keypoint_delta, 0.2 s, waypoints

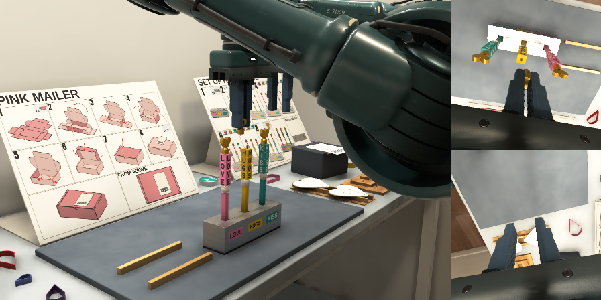R 119 142 1070, 0 100 0, -75 0 66, 25. L 28 140 854, 1 100 -1, -67 0 -74, 6. Base. Camera 370, 0 22 98, 100 -1 0

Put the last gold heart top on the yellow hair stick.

R500500500500500500500500500 L506503502504500504495500497 B499500500
